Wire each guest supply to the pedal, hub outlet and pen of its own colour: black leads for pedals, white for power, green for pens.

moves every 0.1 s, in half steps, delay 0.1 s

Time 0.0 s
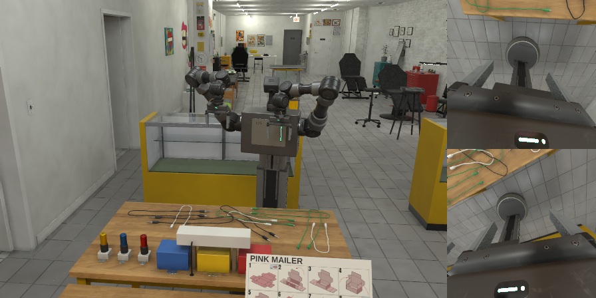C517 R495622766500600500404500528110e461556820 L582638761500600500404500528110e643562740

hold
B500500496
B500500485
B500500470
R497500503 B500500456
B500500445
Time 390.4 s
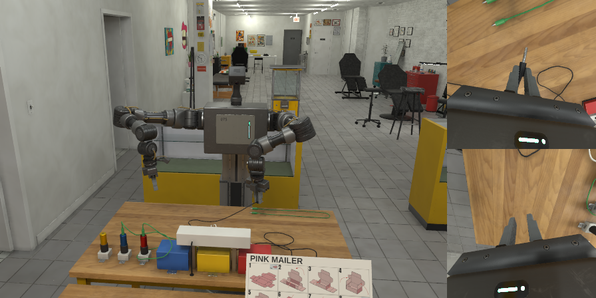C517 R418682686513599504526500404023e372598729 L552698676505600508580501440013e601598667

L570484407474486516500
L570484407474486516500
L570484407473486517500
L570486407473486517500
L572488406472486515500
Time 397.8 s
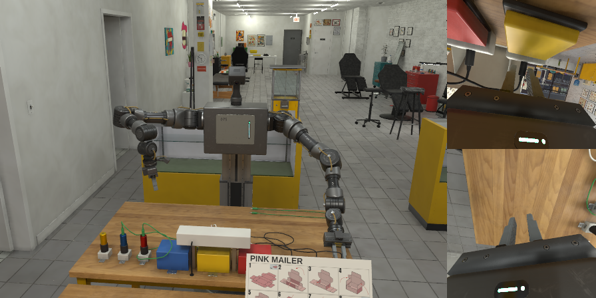C517 R418682686513599504526500404023e372598729 L623716577491542410600500490023e637645687

hold
R508500499500504500500
R517502494500510500500
R534504489500518500500
R548506485501526497500
R562506481501534497500
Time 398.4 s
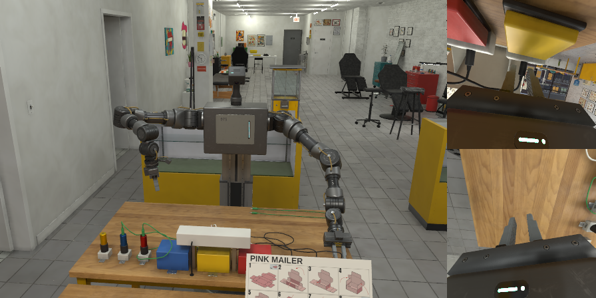C517 R423683684514599503518500402023e374599725 L623716577491542410600500490023e637645687

R570506479499540498497
R575506477499542498500
R575506477498542496500
R575508477498540496500e539496450
R575508477498540496500e542496448
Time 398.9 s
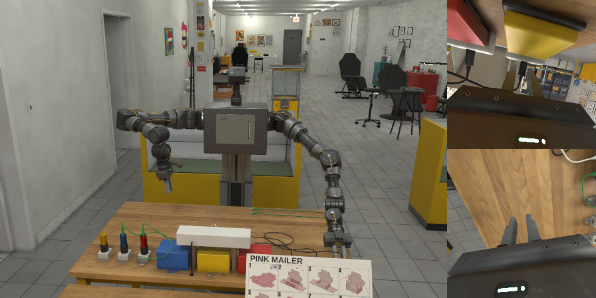C517 R440685679516599497483500401020e382599712 L624716577491542410600500490023e637645687

R574506475501542497500
R573506476501542497500
R573508478498542496497 L500500500
R574506475497542497500
R573506478498542496500
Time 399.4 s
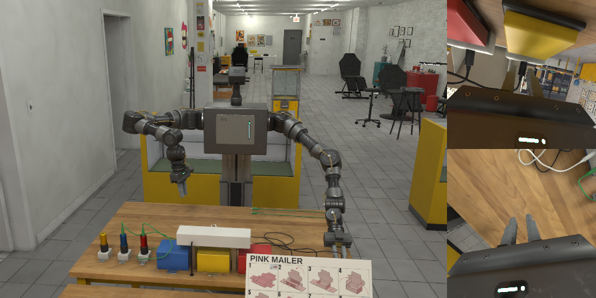C517 R459687672516598491450500414020e395600698 L624716577491542410600500490023e637645687

R573506476499542498500
R573508476499542498500
R571510472497542499500e575502453
R567512468497542497500e576502459
R561516461494542496500
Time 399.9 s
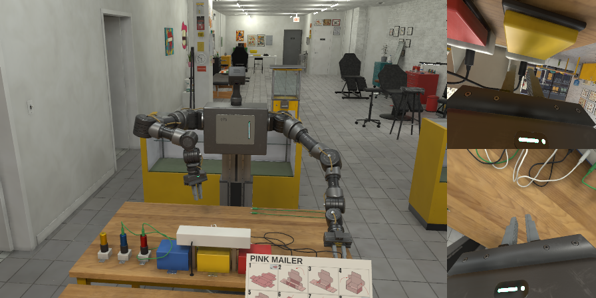C517 R477689666512598484422500437017e414601686 L624716577491542410600500490023e637645687

R555522456494540496500
R551526448494540496500
R547530444492540497500
R546530442489540496500
R546530442490540498500
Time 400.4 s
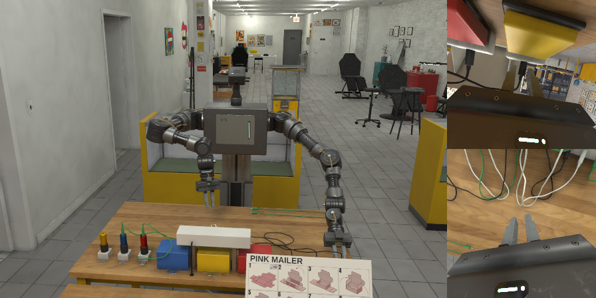C517 R490695653508597475405500468017e430608679 L624716577491542410600500490023e637645687

R546528442490540498500
R542532443490538498500
R533538448493532499500
R524546452494526501500e557532494
R514554454496518500500e549532497
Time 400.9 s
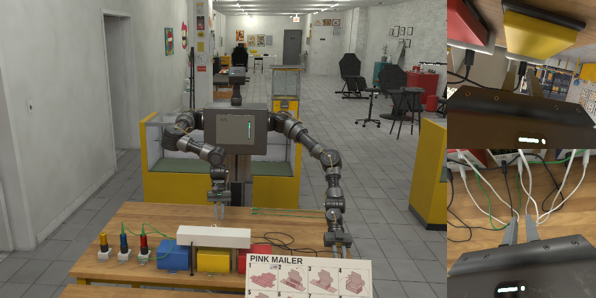C517 R500703639500595468400500500017e448616676 L624716577491542410600500490023e637645687

R507558457497512499500e538540501
R498564461498506501500
R495564465498504501500
R495560469
R497552473499502498500
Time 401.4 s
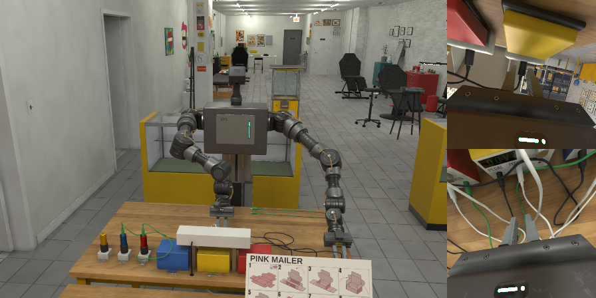C517 R501717630497594466400499508017e454624676 L624716577491542410600500490023e637645687

R496544477
R497534484
R497526488e505530506
R497518493
R496514495
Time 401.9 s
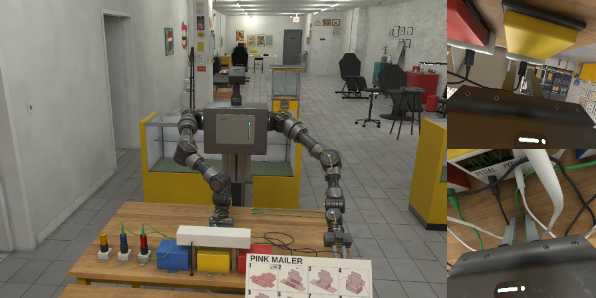C517 R501728624497594466400500509017e458634678 L624716577491542410600500490023e637645687

hold
hold
R501502502500500500483
hold
hold
hold
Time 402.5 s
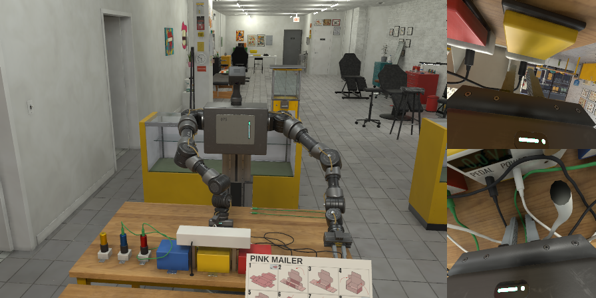C517 R500729624497594466400500509009e458635678 L624716577491542410600500490023e637645687

hold
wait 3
R502500504
R502500510
R504498518
R503498525
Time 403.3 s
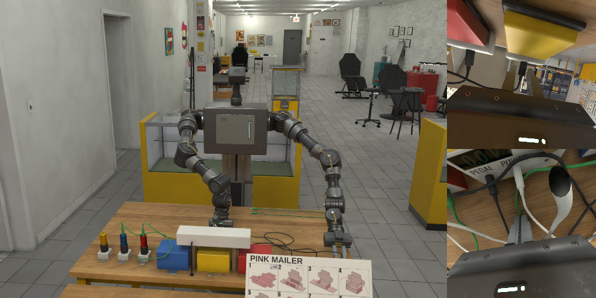C517 R501729625497594466400500509002e457635678 L624716577491542410600500490023e637645687

R505496531
R504498533500502500500
R504500533
R503500531
R504500529e493514503
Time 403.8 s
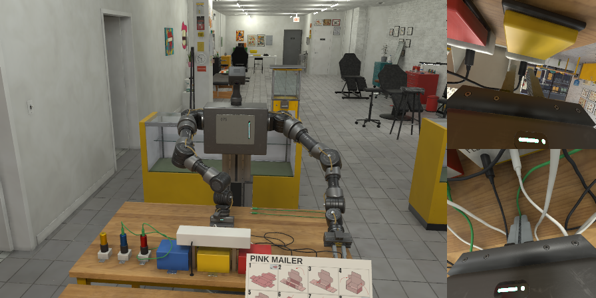C517 R502729633497594466401500510002e454635678 L624716577491542410600500490023e637645687

R503500525e491516504
R501502517e491514504
R500502511500500500514
hold
hold
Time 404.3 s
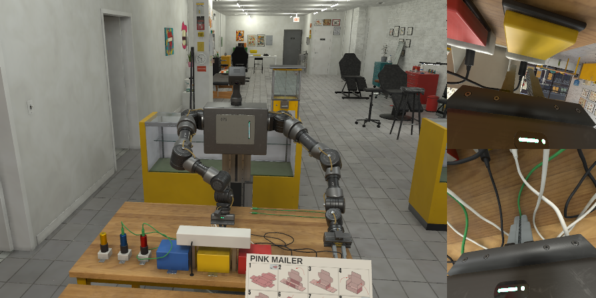C517 R502729637497594466401500510007e452638679 L624716577491542410600500490023e637645687

R501498502
hold
R501494502
R501488502
R500478504498500501500
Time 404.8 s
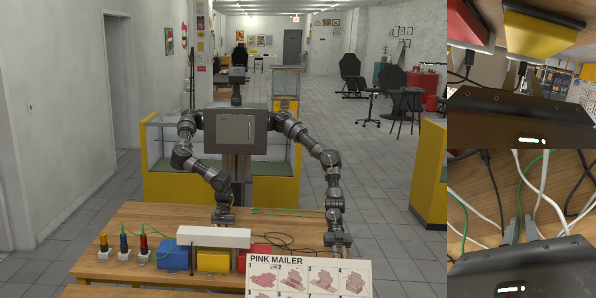C517 R502729637497594466401500510016e452638679 L624716577491542410600500490023e637645687

R500468509494500501500
R500464515492500501500
R499464518489500500500
R500470515492500501500
R500480511494500501500
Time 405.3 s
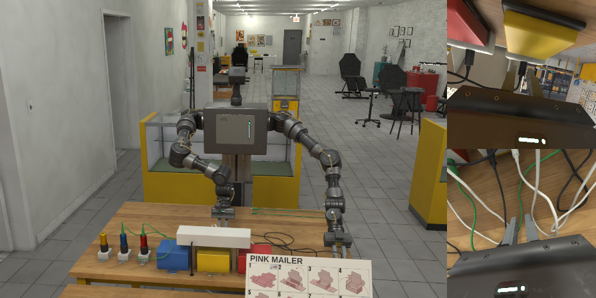C517 R503721641496592460401500510016e450634678 L624716577491542410600500490023e637645687

R502492505
R502498504
hold
hold
R499490503500496500500 L500494504
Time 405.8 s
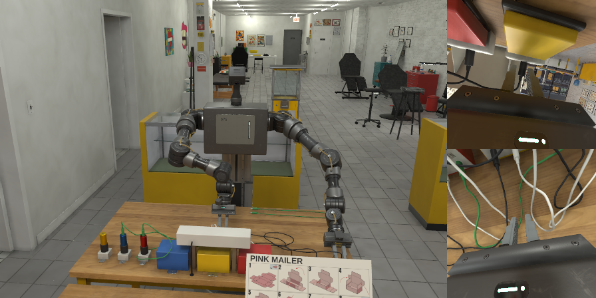C517 R503719642496591459401500510016e450633678 L624716577491542410600500490023e637645687

R498476510500492500500 L500486511
R497454517502486499500e482464495 L503474521
R493438523504480500500 L502464530502498499500
R482426528504472500500 L505452540504496500500
R470424531505468502500e440422499 L504444549507492501500e556434527
